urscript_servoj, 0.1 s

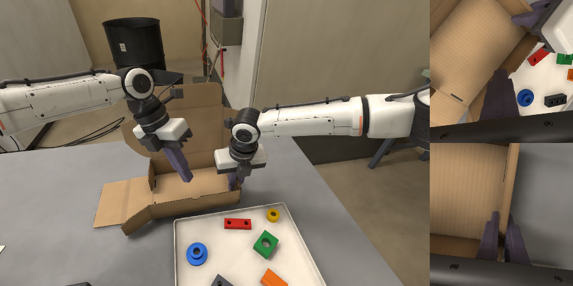R joints 92 29 -112 87 86 -64 58, 536 -142 25, 15 2 -99, 4 -100 -1, 9. L joints 95 14 -101 68 116 -74 11, 515 -4 126, -13 -31 -94, -59 -74 32, 0. Torso joints 355. Base. Head -10 40. Camera 153 -14 534, 76 -13 -64, -17 -98 0
servoj([1.6101, 0.5043, -1.9462, 1.5246, 1.4981, -1.1244, 1.0192]) # right
rq_move(237) # right
servoj([1.6564, 0.2513, -1.7556, 1.1879, 2.0189, -1.2953, 0.1999]) # left
rq_move(255) # left
set_torso([0.355])
set_base([0.000, 0.000, 0.0000])
set_head([-0.1752, 0.6962])

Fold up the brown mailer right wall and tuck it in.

servoj([1.6104, 0.5801, -1.9729, 1.5465, 1.4955, -1.1088, 0.9824]) # right
rq_move(246) # right
servoj([1.6419, 0.3120, -1.7336, 1.2687, 2.0412, -1.3711, -0.0424]) # left
rq_move(254) # left
set_head([-0.1737, 0.6948])
